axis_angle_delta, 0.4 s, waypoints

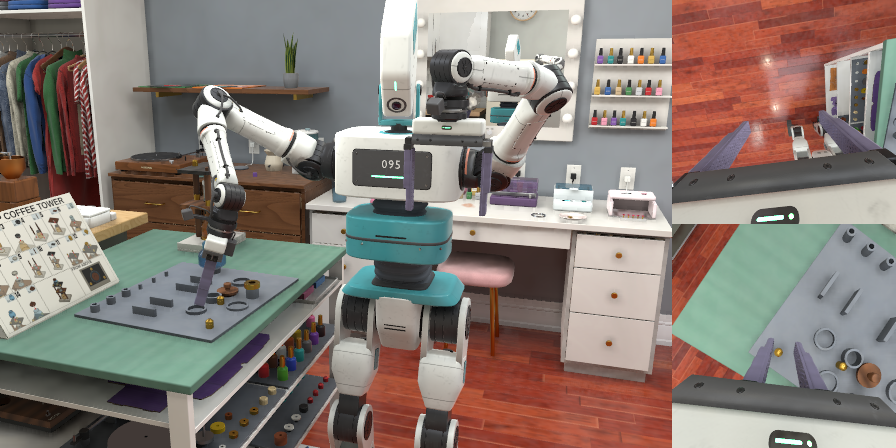R 415 -401 88, 12 -28 -95, -92 -40 0, 38. L 497 195 375, 0 0 -100, 0 -100 0, 128. Base. Camera 1695 383 654, -92 -31 -25, -32 95 0

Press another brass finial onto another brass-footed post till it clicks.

right position: 0.1 1.6 -1.9; rotation: 0.32 -0.20 0.93 1.8
left position: 0.0 0.0 0.0; rotation: -0.89 0.45 0.00 0.1
base: 0.0 0.0 0.0
